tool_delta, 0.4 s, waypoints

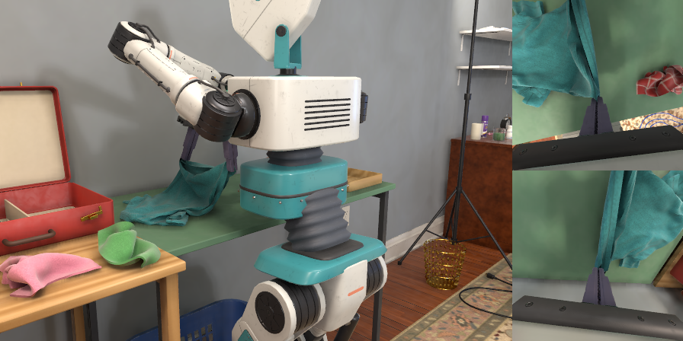R -247 272 1558, -33 94 12, -70 -15 -70, 2. L -75 273 1365, 7 98 18, 72 -17 67, 2. Base. Camera 421, 0 20 98, 100 0 0

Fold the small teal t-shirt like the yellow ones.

R510460527505504500498 L496529540500496500499 B500500500
